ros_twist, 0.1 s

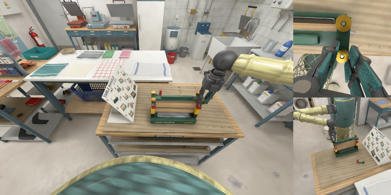R 608 -238 247, 1 0 -100, -9 -100 0, 22. Base. Camera 130 14 684, 69 12 -71, 18 -98 0

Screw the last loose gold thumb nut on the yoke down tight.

twist: {linear: {x: 0.000, y: 0.000, z: 0.000}, angular: {x: 0.04, y: 0.01, z: -1.99}}
gripper: {position: 0.015}
cmd_vel: {linear: {x: 0.000, y: 0.000}, angular: {z: 0.00}}
